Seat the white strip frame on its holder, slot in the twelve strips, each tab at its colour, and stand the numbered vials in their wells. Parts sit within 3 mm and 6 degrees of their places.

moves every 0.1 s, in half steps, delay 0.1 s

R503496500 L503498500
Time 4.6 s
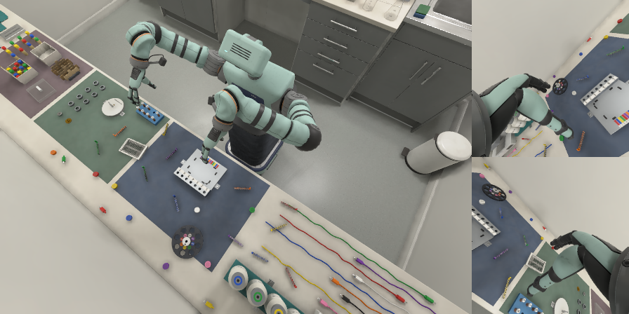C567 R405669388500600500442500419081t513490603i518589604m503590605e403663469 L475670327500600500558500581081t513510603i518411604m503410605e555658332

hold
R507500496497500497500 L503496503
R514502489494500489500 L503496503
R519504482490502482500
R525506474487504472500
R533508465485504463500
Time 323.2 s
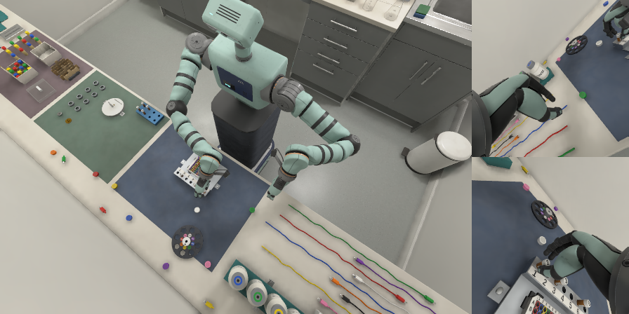C567 R456738306497600499441497419022t513522605i520556605m505557605e429694388 L529706296500600500553500585007t513475604i513447606m506463562e605692341

R481432531500490497500e452474511
R462444555500488500500e426482527
R447464577502486499500
R439482587502486499500
R438492588502486499500
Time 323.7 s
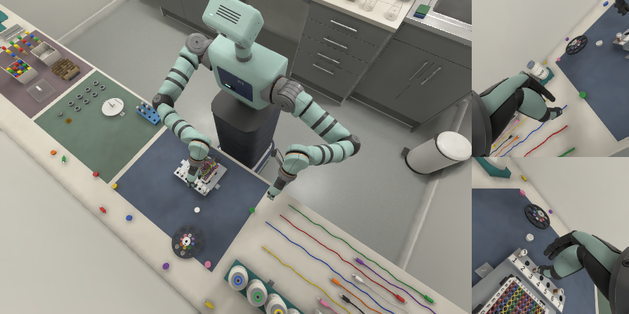C567 R449725317500600499449499414022t513522605i520556605m505557605e412691395 L529706296499600500553500585007t513475604i513447606m506463562e605692341

R439498589503484500500
R439498589501484502500
R439498589503484500500
R437500591503486500500
R437500591502486499500
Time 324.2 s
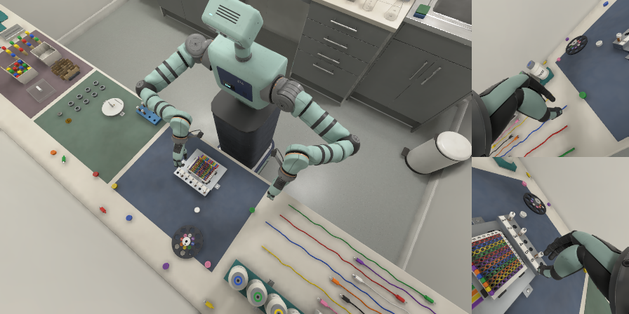C567 R432724341500600499463499407022t513522605i520556605m505557605e390693418 L529706296499600500553500585007t513475604i513447606m506463562e605692341

R437498591502484499500
R439498589503484500500
R439500589503486500500
R438500588500486500500
R438498588500484500500
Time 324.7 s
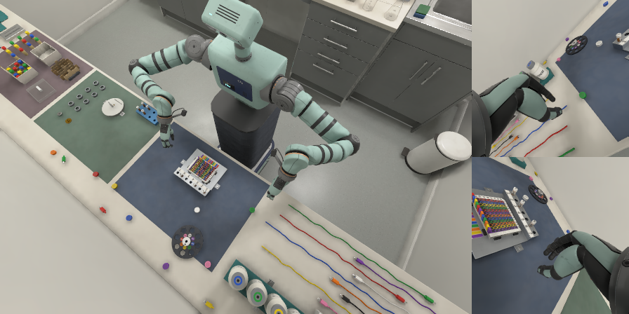C567 R415725365500600499476499403022t513522605i520556605m505557605e378692449 L529706297499600500553500585007t513475604i513447606m506463562e605693341

R439498589503484500500
R439498589503486500500
R438498588502486499500
R438500588500484500500
R441500588500484500500
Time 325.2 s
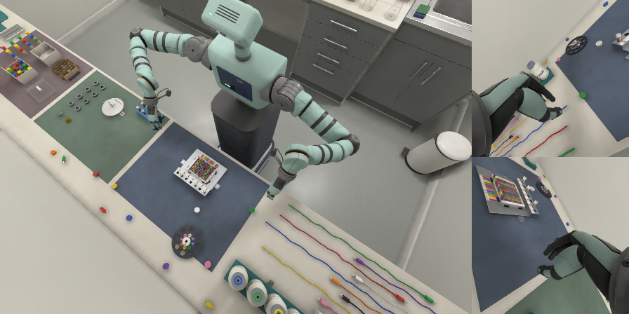C567 R398725390500600500491500400022t513522605i520556605m505557605e381677485 L529706297499600500553500585007t513475604i513447606m506463562e605693341

R442498587502484499500
R444496586502484499500
R438496585501484502500
R435498585500486503500
R441504582498486501500
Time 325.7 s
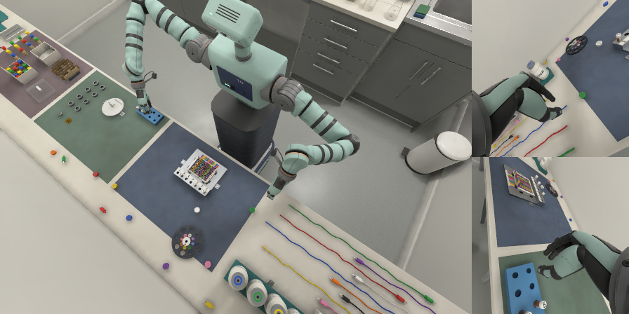C567 R382725414501600500505500400022t513522605i520556605m505557605e395646498 L529706297499600500553500585007t513475604i513447606m506463562e605692341

R458514566500486500500
R473520543500488500500
R488514520
R499506506
R504500502
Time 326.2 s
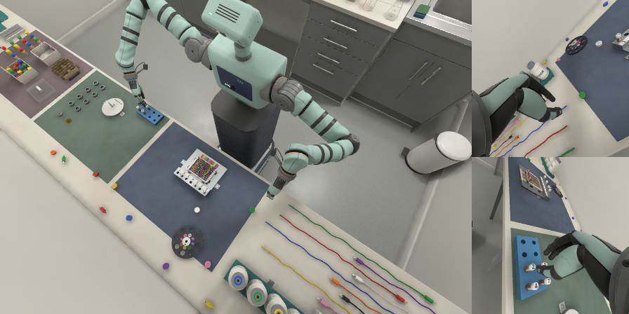C567 R371729428500600499515499401022t513522605i520556605m505557605e398644501 L529706297500600500553500585007t513475604i513447606m506463562e605692340

hold
hold
hold
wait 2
R503498500
R504498499
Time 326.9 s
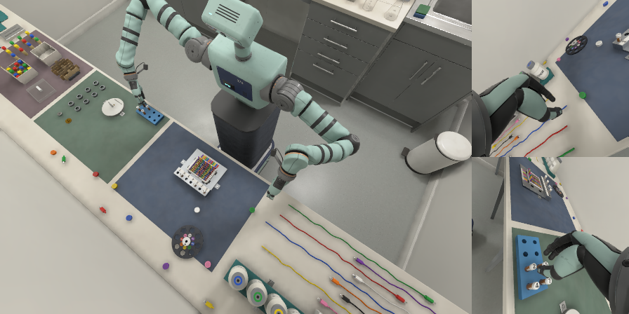C567 R371729428500600500515500401022t513522605i520556605m505557605e398645501 L529706297500600500553500585007t513475604i513447606m506463562e605692340

hold
hold
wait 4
R501506502
R501520502
R500536503
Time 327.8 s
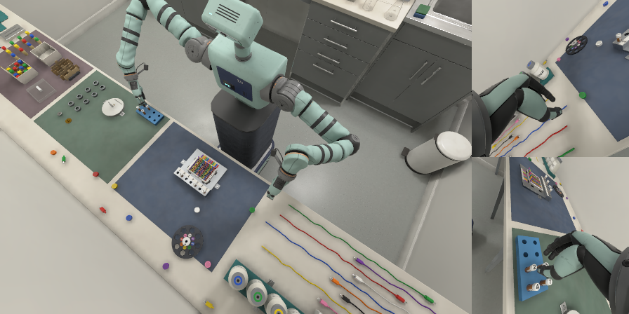C567 R371730428500600500515500401022t513522605i520556605m505557605e398645501 L529706297500600500553500585007t513475604i513447606m506463562e605692340

R500546503
R501542502
R501530502
R501514502501500502500
hold
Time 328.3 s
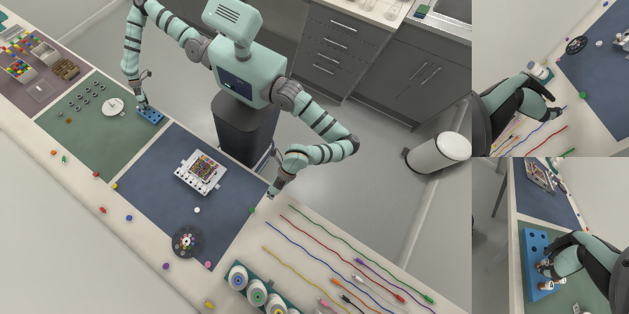C567 R371741428500600500515500401022t513522605i520556605m505557605e394651500 L529706297500600500553500585007t513475604i513447606m506463562e605692340

hold
Rt500504500i500498500m500498500
Rt500506500i500496500m500495500
Ri500496500
Rt500505500i500496500m500495500
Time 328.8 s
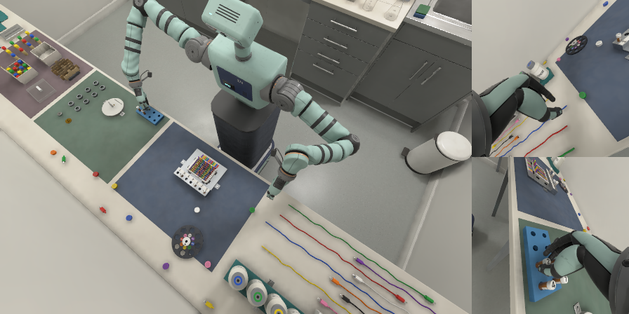C567 R371741428500600500515500401015t513526605i520553605m505554605e393652500 L529706297500600500553500585007t513475604i513447606m506463562e605692340

Rt500505500i500496500m500495500
Rt500505500i500495500m500495500
Rt499500500i500495500m500501500
Ri500495500m500501499
hold
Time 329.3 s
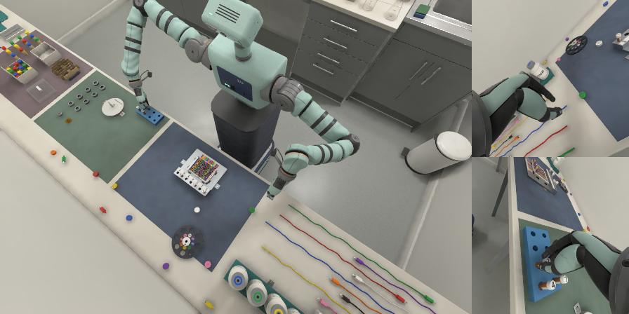C567 R371741428500600500515500401009t513528605i520547606m505551606e393652500 L529706297500600500553500585007t513475604i513447606m506463562e605692340

Rt501508498i500499499m500495499
Rt501509498
Rt501507498i499500499m500496499
R501496502i499498499
R501490502
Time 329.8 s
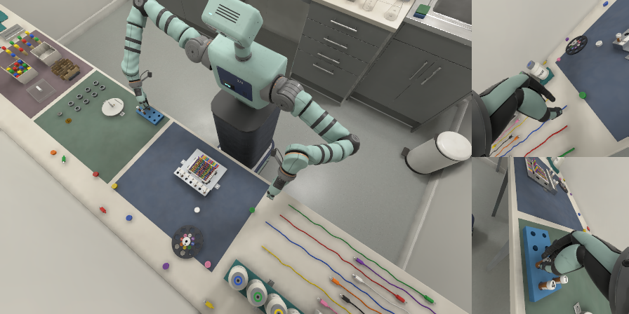C567 R371741428500600500515500401006t513530605i520547605m505551606e393652500 L529706297500600500553500585007t513475604i513447606m506463562e605692340

R501484502
R501478502
R501474502
R501460502
R501448502
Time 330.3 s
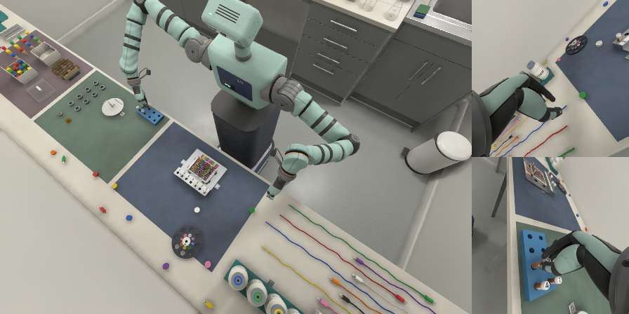C567 R371736428500600500515500401006t513530605i520547605m505550606e395649500 L529706297500600500553500585007t513475604i513447606m506463562e605692340

R503452503
R503466503t499506498m500496498
R501482502
Rm500495498
hold
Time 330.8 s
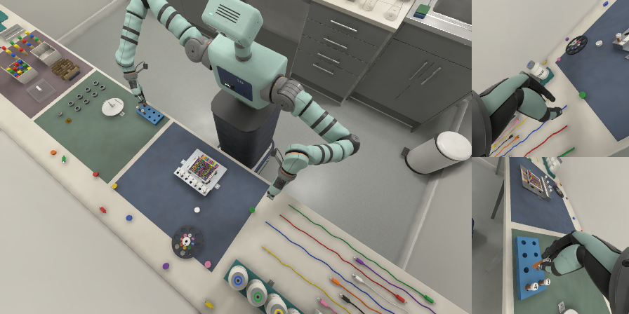C567 R371728428500600500515500401006t512530605i520547605m505550605e399644501 L529706297500600500553500585007t513475604i513447606m506463562e605692340

hold
R506484495500502500500e502502506
R514472483500506500500e504500507
R531472459498510501500t500507498
R549478434498512501500
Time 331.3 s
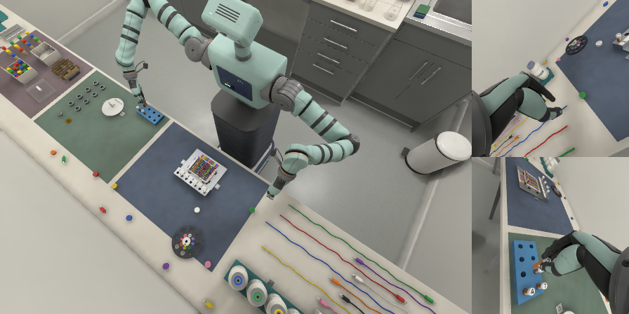C567 R373724425500600500512500401006t512530605i520546605m506550605e400644502 L529706297500600500553500585007t513475604i513447606m506463562e605692341

R559488420500514500500
R562494415500516500500
R564498414499516498500
R561498413497518500500
R556496414497520503500
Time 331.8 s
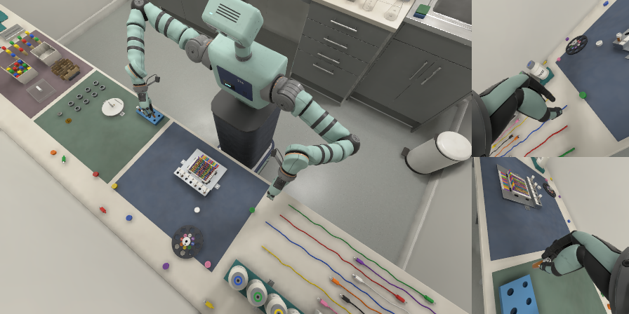C567 R389723402500600501499501400006t512530605i520546605m506550605e390655497 L529706296500600500553500585007t513475604i513447606m506463562e605692341

R558496413497520503500
R562496412498518501500
R565496412498516501500
R564496414498516501500
R562496415498516501500
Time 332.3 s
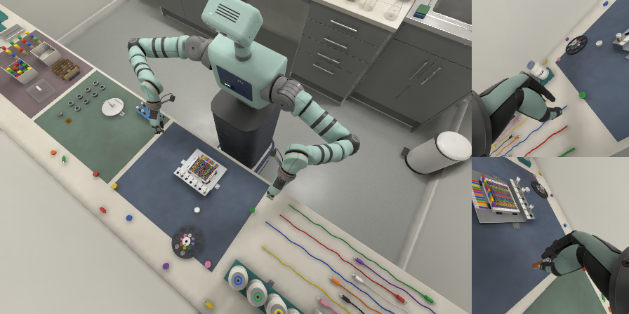C567 R405722377498600500482500402006t512530605i520546605m506550605e377684470 L529706297500600500553500585007t513475604i513447606m506463562e605692341

R562498418498518501500
R562498418498518501500
R560498416498516501500
R560498416500516500500
R559498418500516500500
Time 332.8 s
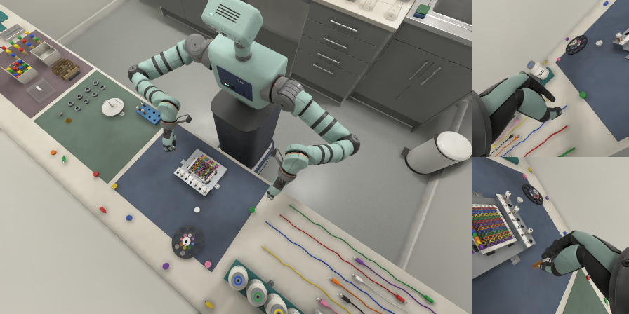C567 R422722352496600500466499406006t512530605i520546605m506550605e382689434 L529706296500600500553500585007t513475604i513447606m506463562e605692341

R559498418500516500500
R559498418498516501500
R560498416498518501500
R559500418499518498500
R557504419499516498500
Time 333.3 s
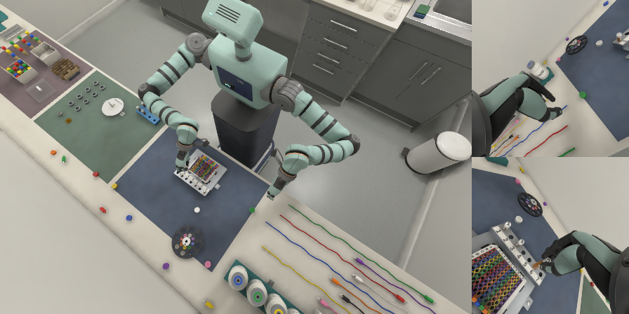C567 R439722328495600502451499413006t512530605i520546605m506550605e399687405 L529706296500600500553500585007t513475604i513447606m506463562e605692341

R554514421497516500500
R548528429497516500500
R528544459499510498500
R507550489499504498500
R494534502
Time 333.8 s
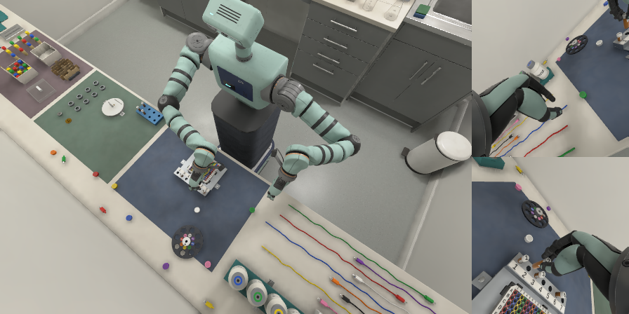C567 R451730310494600502441499419006t512530605i520546605m506550605e422687389 L529706296499600500553500585007t513475604i513447606m506463562e605692341

R494512505
hold
hold
hold
hold
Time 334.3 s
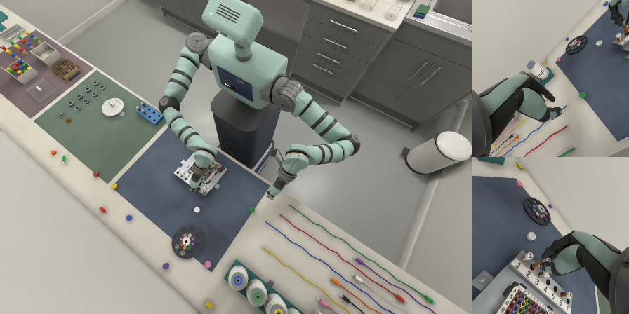C567 R451733310495600502441498419006t512530605i520546605m506550605e422690390 L529706296500600500553500585007t513475604i513447606m506463562e605692341

hold
hold
R498496504
R497496505
hold
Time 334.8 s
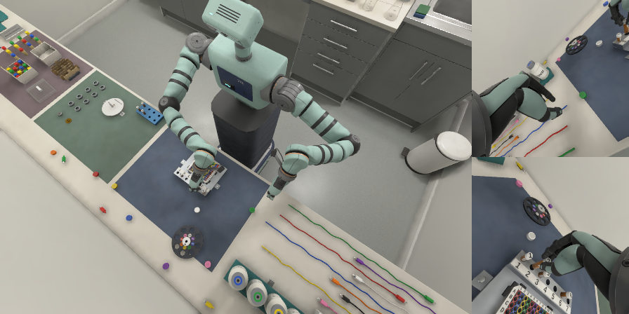C567 R450733310495600502441498419006t512530605i520546605m506550605e422690390 L529706296500600500553500585007t513475604i513447606m506463562e605692341

hold
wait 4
R503500503
R503506503500500503500
R500508503
R500508503
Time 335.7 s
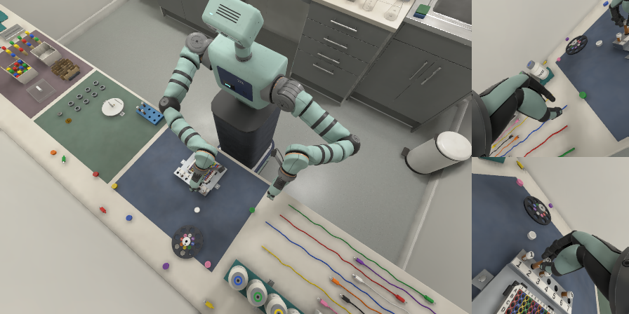C567 R451734311494600502441498419006t512530605i520546605m506550605e422690390 L529706296500600500553500585007t513475604i513447606m506463562e605692341

R500512503
R498518504
R498518504
R500514503
R501508504
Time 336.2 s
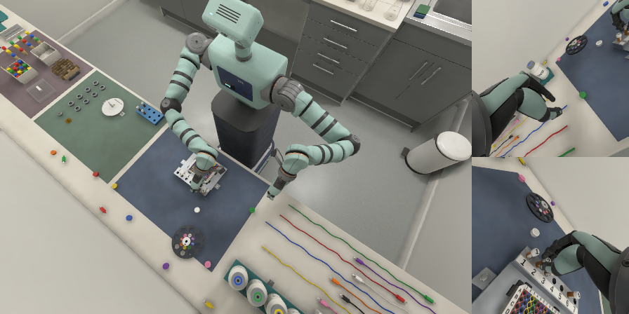C567 R450739311494600502441498419006t512530605i520546605m506550605e423693390 L529706296500600500553500585007t513475604i513447606m506463562e605692341

R501502504
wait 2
R500496503t500503499i500499500m500497499
Rt500501500i500500501m500499500
Rt500499500i500501500m500501500
R500496503t500498500i500502500m500502500
Rt500498500i500503500m500503500
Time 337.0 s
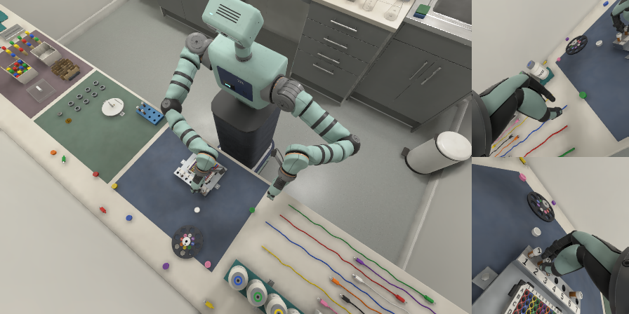C567 R451740311494600502441498419009t512528605i520547605m506551606e423694390 L529706296500600500553500585007t513475604i513447606m506463562e605692341

Rt500497500i500504500m500503500
Rt500495500i500507500m500505500
Rm500503500
hold
Ri500502500
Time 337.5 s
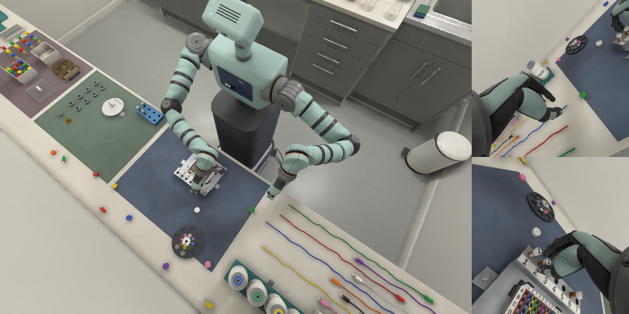C567 R451740311494600502441498419020t512523605i520555605m506556606e423694390 L529706296500600500553500585007t513475604i513447606m506463562e605692341

R500494503
R498484504499500496500
R497472505498498491500
R493450511498496491500
R485434523498492494500
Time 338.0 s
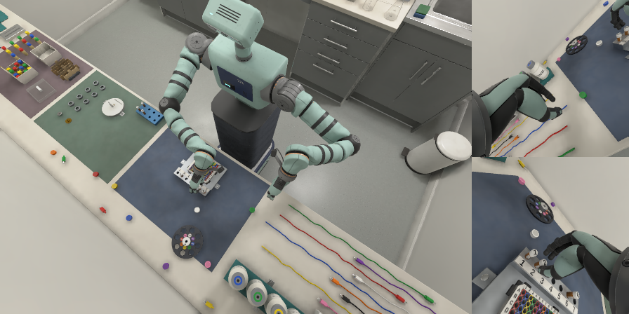C567 R450736311498600501442499419021t512523605i520556605m506556606e421693391 L529706296499600500553500585007t513475604i513447606m506463562e605692341

R464442548497488497500
R445458571499484498500
R434476583502484499500
R432490587503484500500
R432496587503484500500
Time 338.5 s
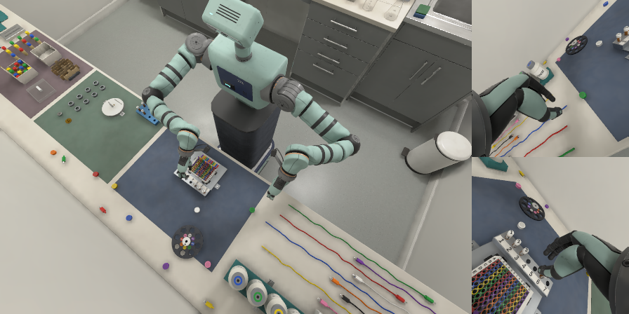C567 R438724327500600499453499412021t512523605i520556605m506556606e402690403 L529706297499600500553500585007t513475604i513447606m506463562e605692341

R433498589502484499500
R433498589502482499500
R431500589503482500500
R431500589503484500500
R432500590502484499500
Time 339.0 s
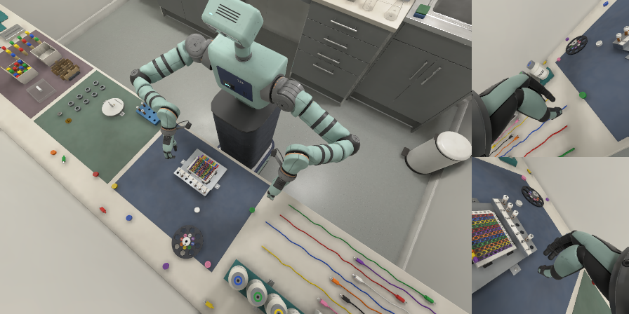C567 R420724351500600500468500405021t512523605i520556605m506556606e383691430 L529706296499600500553500585007t513475604i513447606m506463562e605692341

R432500590500484500500
R431498589501484502500
R432498587503484500500
R432498587502484499500
R432498587500484500500
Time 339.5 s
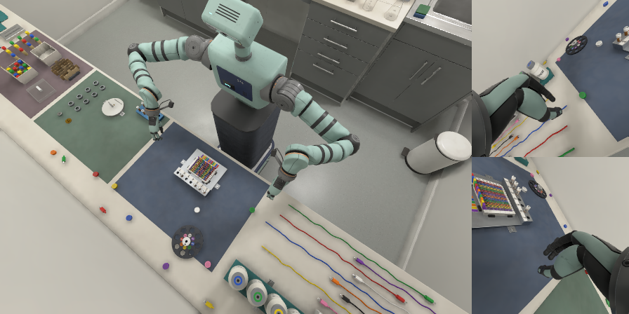C567 R401724375500600500483500401021t512523605i520556605m506556606e377686464 L529706297499600500553500585007t513475604i513447606m506463562e605692341

R434498586500482500500
R435500588503482500500
R434498586503484500500
R434498586500484500500
R435498585500482500500
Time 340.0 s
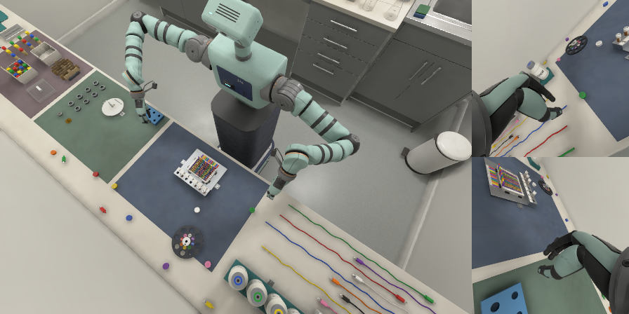C567 R383725399501600500499500400021t512523605i520556605m506556606e385667492 L529706297499600500553500585007t513475604i513447606m506463562e605692341

R435500585501482502500
R439504579501484502500
R451514564500486500500
R469520544500488500500
R485514523
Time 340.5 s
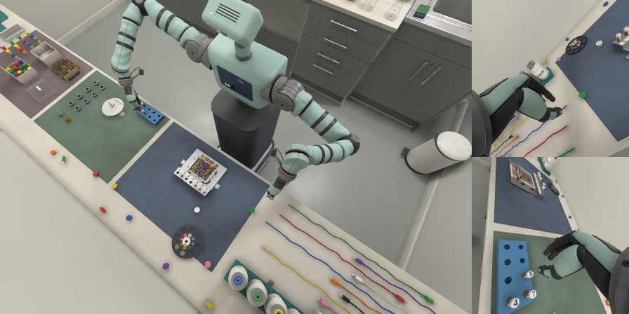C567 R367727419500600500514500401021t512523605i520556605m506556606e393650498 L529706297500600500553500585007t513475604i513447606m506463562e605692341

hold
R504498502
hold
hold
hold
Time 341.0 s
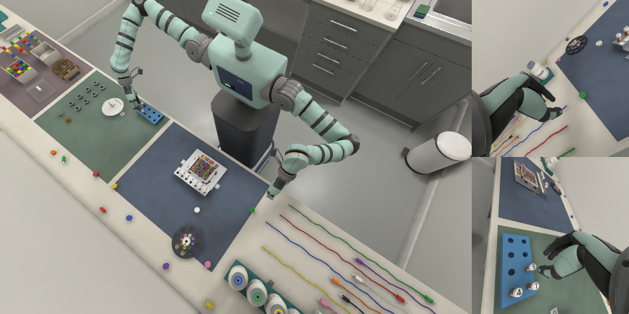C567 R366729421500600500515500401021t512523605i520556605m506556606e393650498 L529706297500600500553500585007t513475604i513447606m506463562e605692341

hold
hold
R503498500
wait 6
R503506503
R503520503
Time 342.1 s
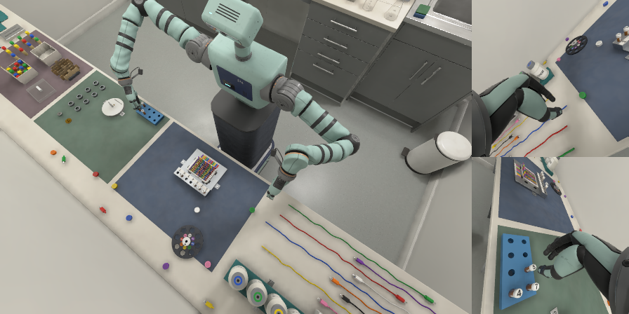C567 R366729421500600500515500401021t512523605i520556605m506556606e393650498 L529706297500600500553500585007t513475604i513447606m506463562e605692341

R501536502
R501548502
R503542503
R503528503
R501514502
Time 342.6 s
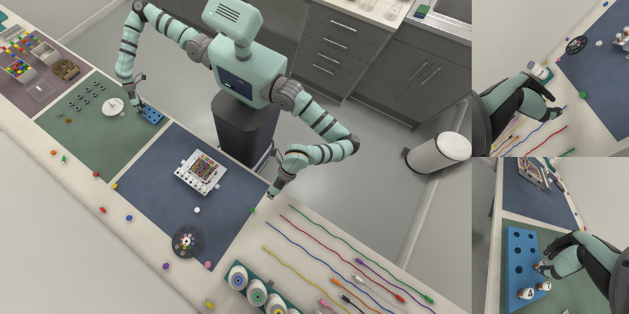C567 R366739421500600500515500401021t512523605i520556605m506556606e390657498 L529706297500600500553500585007t513475604i513447606m506463562e605692341

R501504502
hold
hold
Rt501504500i500497500m500496500
Rt501506500i500495500m500494500
Rt500506500i500495500m500494500
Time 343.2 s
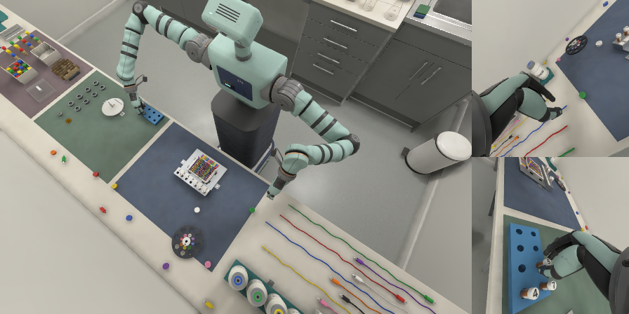C567 R366742421500600500515500401020t512523605i520555605m506556606e389659498 L529706297500600500553500585007t513475604i513447606m506463562e605692341

Rt500506500i500495500m500494500
Rt500505500i500495500m500494500
Rt500500499i500495500m500499499
Rt500500499i500494500
Ri500494500
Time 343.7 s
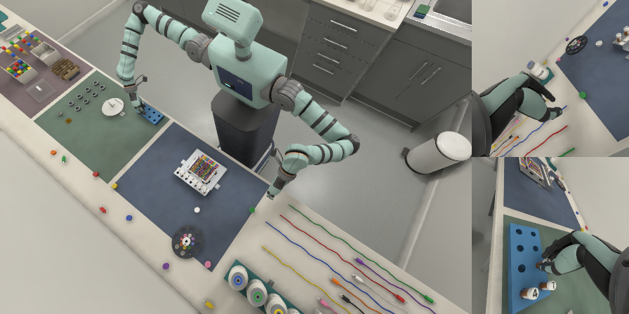C567 R366741421500600500515500401008t513528605i520548606m506550607e389659498 L529706297500600500553500585007t513475604i513447606m506463562e605692341

Rt500506499i499499499m499495499
Rt500509498i499499498
Rt500507499i499501499
R501496502
R501494502m500495498
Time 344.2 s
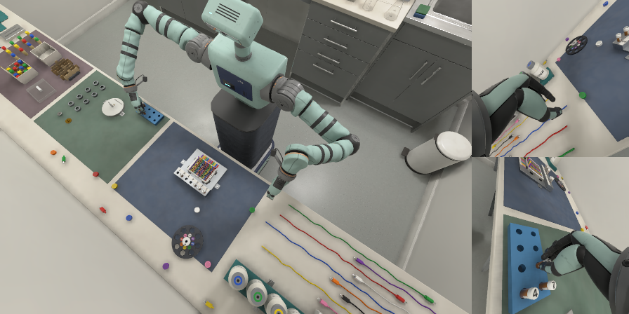C567 R366742421500600500515500401006t513529605i520545605m505550607e389659498 L529706297500600500553500585007t513475604i513447606m506463562e605692341

R501490502
R501484502
R501478502
R501474502
R501460502
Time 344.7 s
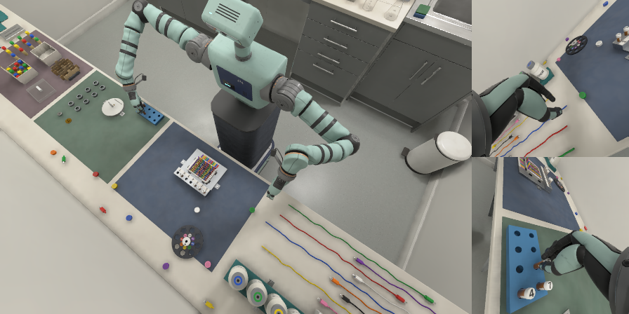C567 R366739421500600500515500401006t513530605i520545605m505550607e390657498 L529706297500600500553500585007t513475604i513447606m506463562e605692341

R501448502
R503452503
R503464503
R501480502t498505499
hold
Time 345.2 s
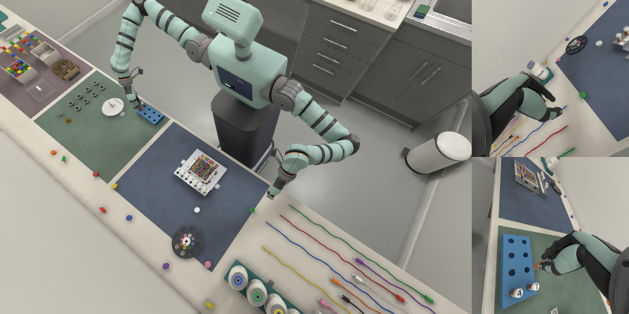C567 R366728421500600500515500401006t513530605i520545605m505550607e393649498 L529706297500600500553500585007t513475604i513447606m506463562e605692341

hold
hold
R506486495500502500500
R514474483500506500500
R532472458500512500500
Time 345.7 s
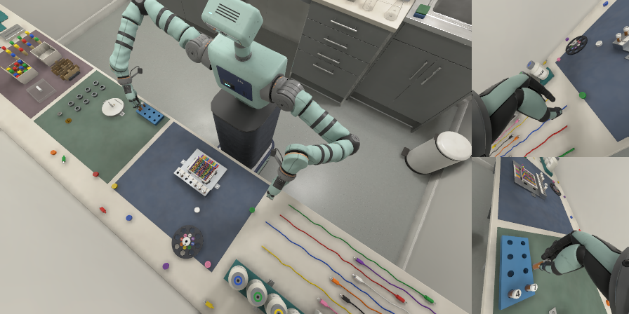C567 R366726420500600500515500401006t512529605i519545605m505550607e394649498 L529706297500600500553500585007t513475604i513447606m506463562e605692341

R552478434500516500500
R560488422500518500500
R560494416499520498500t499506498m500494497e455598477
R559496415497520500500e453604456
R559496412498520501500
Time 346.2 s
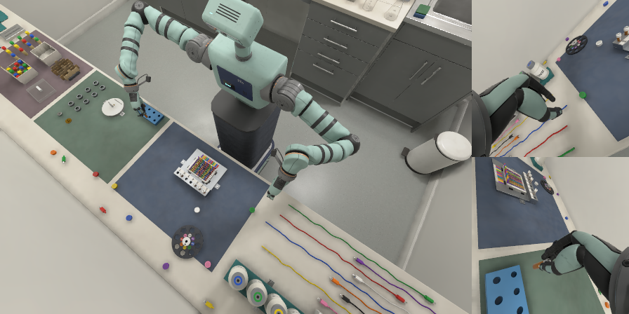C567 R379722402501600501500501400006t512529605i519545605m505550607e387662495 L529706297500600500553500585007t513475604i513447606m506463562e605692341

R562496412498522501500
R564496414497522500500
R564496414499522498500
R564496414500520500500
R562496415500520500500
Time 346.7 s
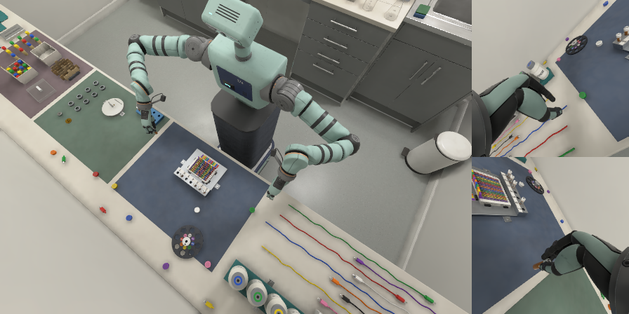C567 R396722377500600501480501402006t512529605i519545605m506550606e377684470 L529706297500600500553500585007t513475604i513447606m506463562e605692341

R560498416499520498500
R563498417497520500500
R563498417498520501500
R560498416500520500500
R560498416499520498500
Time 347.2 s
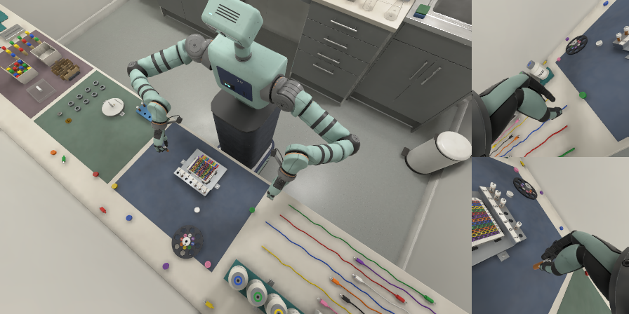C567 R413722352500600501462500407006t512529605i519545605m506550606e381689436 L529706297500600500553500585007t513475604i513447606m506463562e605692341

R562500418499520498500
R559502418499520498500
R556514420499520498500
R549528431499518498500
R529544460499512498500
